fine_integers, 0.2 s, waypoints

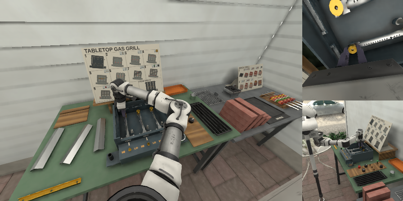R 788 -8 932, 0 0 -100, -99 11 0, 24. Base. Head -19 38. Camera 252 -27 1440, 75 -25 -62, -32 -95 0
78754,-781,93232,-20968,23371,-1,2426,0,0,0,-3253,6642

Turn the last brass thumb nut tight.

78754,-781,93232,-20668,23636,-1,3626,13,9,-2,-3253,6642
